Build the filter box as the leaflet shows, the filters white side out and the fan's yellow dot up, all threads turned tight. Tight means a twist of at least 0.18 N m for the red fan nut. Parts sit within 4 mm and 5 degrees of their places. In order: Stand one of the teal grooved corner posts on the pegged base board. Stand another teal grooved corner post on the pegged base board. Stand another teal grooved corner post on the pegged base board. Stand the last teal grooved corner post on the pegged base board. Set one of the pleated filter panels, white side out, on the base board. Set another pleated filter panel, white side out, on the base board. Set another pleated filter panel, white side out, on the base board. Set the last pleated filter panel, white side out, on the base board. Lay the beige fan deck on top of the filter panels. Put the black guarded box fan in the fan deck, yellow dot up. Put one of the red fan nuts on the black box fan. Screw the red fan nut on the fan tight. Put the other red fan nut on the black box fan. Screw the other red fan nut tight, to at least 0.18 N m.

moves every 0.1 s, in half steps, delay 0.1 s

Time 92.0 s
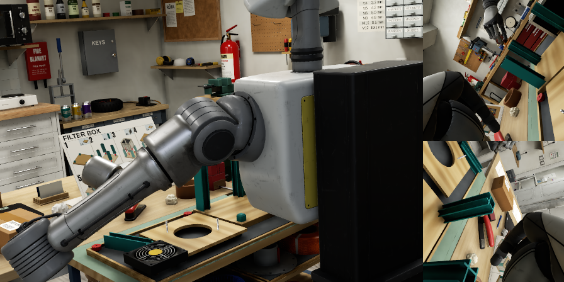C512 R518598710468582547414495449025t514522634i516580635m507547580r489543571e620586653 L437614618488580559451546426007t516466635i517433636m507453580r489457571e414596485

L499572440500496496500
L501562462
L502544480
L501524492498498500500
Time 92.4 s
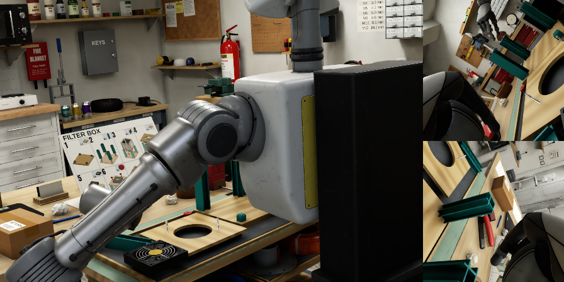C512 R518598710468582547414496449025t514522634i516580635m507547580r489543571e620586653 L437627609488580559453548426007t516466635i517433636m507453580r489457571e420600475

hold
hold
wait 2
L502498500
L504498500
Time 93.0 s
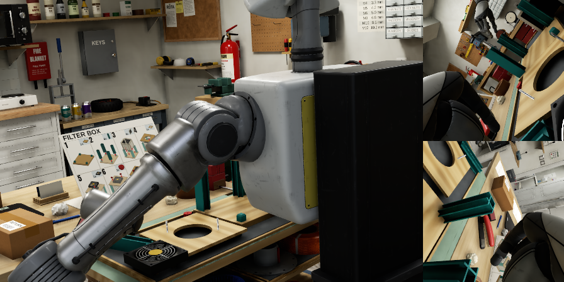C512 R518598710468582547414496449025t514522634i516580635m507547580r489543571e620586653 L437628609488581558454547425007t516466635i517433636m507453580r489457571e420601475

hold
hold
hold
L502508498
L502520496
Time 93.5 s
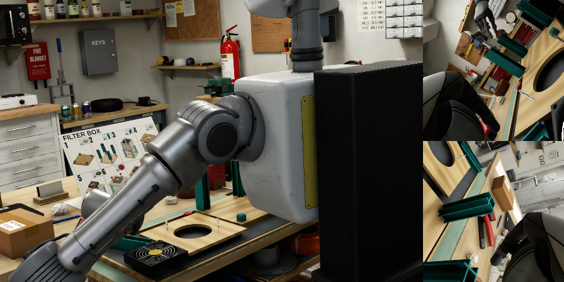C512 R518598710468582547414496449025t514522634i516580635m507547580r489543571e620586653 L437628609488581558454547425007t516466635i517433636m507453580r489457571e421601475

L502534496
L502544496
L502542498
L502534498
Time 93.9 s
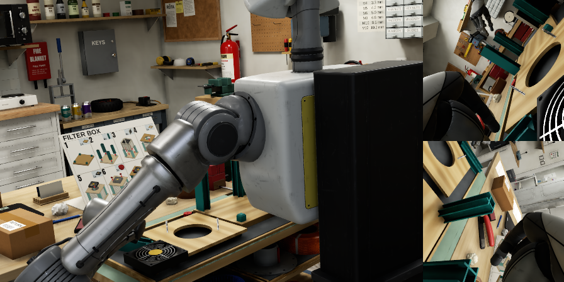C512 R518598710468582547414496449025t514522634i516580635m507547580r489543571e620586653 L438636609488581558454547425007t516466635i517433636m507453580r489457571e424605474

L502522498
L502514498
hold
L502500500
